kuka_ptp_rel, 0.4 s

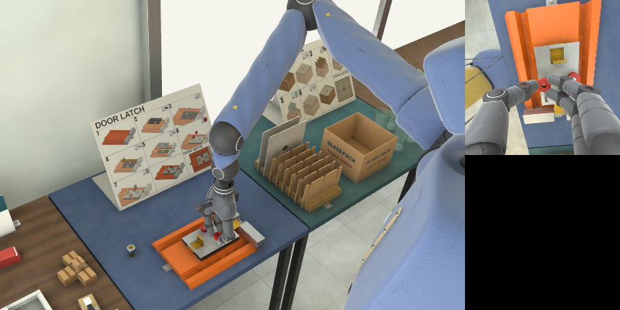R joints 106 25 -127 121 -57 -3 -150, 605 -84 80, 0 1 -100, 87 -49 0, 14, tips 0 -19 176, 15 18 178, -15 18 178. Torso joints 798. Base. Camera 73 862 1283, 37 -68 -64, -85 -52 7

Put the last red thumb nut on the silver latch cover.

PTP_REL {A1 -0.53, A2 -0.02, A3 -0.19, A4 -0.26, A5 0.19, A6 -0.46, A7 -0.26}
GRIP(0.2)
